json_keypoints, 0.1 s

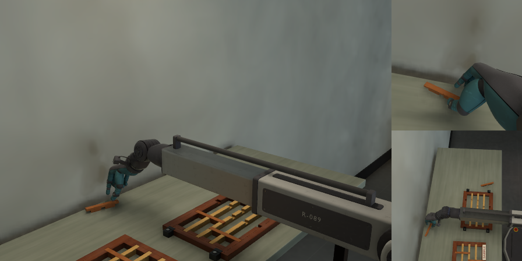R 978 69 50, 13 34 -93, 97 -24 5, 14, tips 15 25 122, 15 70 123, 6 36 87, -9 32 78, -18 32 70. Base. Camera -145 821 687, 66 -69 -30, -72 -69 0
{"arm": {"points": [961.9, 28.5, 161.8, 961.4, 73.3, 49.2, 994.0, 65.2, 50.9], "thumb": [15.0, 24.6, 122.4], "index": [15.3, 70.1, 123.1], "middle": [6.1, 36.3, 86.6], "ring": [-8.8, 31.7, 78.2], "little": [-18.3, 32.3, 70.1]}, "base": [0.0, 0.0, 0.000]}

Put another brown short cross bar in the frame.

{"arm": {"points": [963.2, 29.3, 158.6, 964.3, 74.7, 46.2, 996.6, 65.9, 48.0], "thumb": [15.1, 24.5, 122.4], "index": [15.1, 70.7, 123.4], "middle": [5.7, 35.8, 86.6], "ring": [-9.0, 30.9, 77.3], "little": [-18.0, 32.8, 70.6]}}
